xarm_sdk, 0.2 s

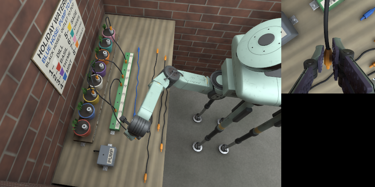R 691 358 152, 20 -13 -97, -56 -83 0, 13. Base. Camera 601 621 1131, 6 -45 -89, -99 -13 0
arm.set_servo_cartesian([690.6, 357.5, 151.8, -179.8, -13.9, -34.1])
arm.set_gripper_position(95)
base.move(0.0, 0.0, 0.0)

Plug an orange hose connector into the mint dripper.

arm.set_servo_cartesian([716.6, 336.8, 171.8, -179.9, -22.4, -29.5])
arm.set_gripper_position(0)
base.move(0.0, -0.3, 0.0)
